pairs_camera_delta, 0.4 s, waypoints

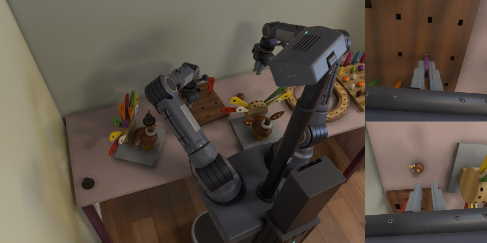R 351 -239 1574, -12 64 75, 41 72 -55, 16. L 31 -79 1616, 0 61 80, 41 72 -55, 6. Base. Camera 1318, 0 -61 -79

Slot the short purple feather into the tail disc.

R: position x=+0 y=+0 z=+0 | L: position x=+21 y=-78 z=-113 rotation rx=+1.1 ry=+2.9 rz=-0.6 grip=-6 | base forward=+0 left=+0 turn_left=+0.0
